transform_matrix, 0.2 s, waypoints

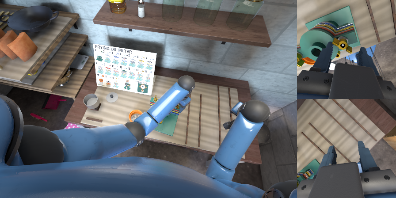R 438 -362 1111, 37 -29 -88, -62 -79 0, 50. L 491 -81 997, 0 0 -100, -63 -78 0, 58. Base. Camera 94 14 1734, 49 10 -87, 19 -98 0
right matrix: 0.693 -0.617 0.373 0.438 -0.543 -0.787 -0.292 -0.362 0.474 0.000 -0.881 1.111; gripper: 0.050
left matrix: 0.778 -0.629 -0.001 0.491 -0.629 -0.778 0.002 -0.081 -0.002 -0.001 -1.000 0.997; gripper: 0.058
base: 0.000 0.000 0.000

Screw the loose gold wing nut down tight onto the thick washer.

right matrix: 0.693 -0.617 0.372 0.439 -0.544 -0.787 -0.292 -0.362 0.473 0.000 -0.881 1.111
left matrix: 0.820 -0.572 0.000 0.511 -0.572 -0.820 0.003 -0.098 -0.002 -0.003 -1.000 0.998
